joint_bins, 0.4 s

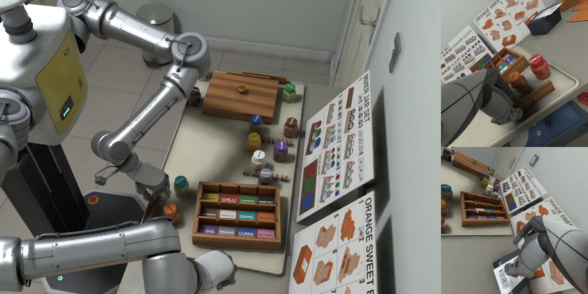R joints 75 92 -77 101 121 -49 -33, 614 -449 198, 0 0 -100, 65 76 0, 31, tips 13 18 134, 17 83 135, 7 47 80, -11 43 71. L joints 92 3 -90 107 -133 95 -59, 396 -164 39, 6 -1 -100, -99 8 -6, 6, tips 16 -34 134, 17 -66 136, 7 -47 80, -11 -44 71. Torso joints 743. Base. Camera 694 -827 1099, -11 64 -76, 99 16 0

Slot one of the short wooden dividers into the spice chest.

128 128 128 128 128 128 128 77 128 128 128 128 128 128 128 128 128 128 128 128 128 128 127 128 127 128 128 0 129 123 128 129 134 128 128 128 128 128 128 128 128 128 128 128
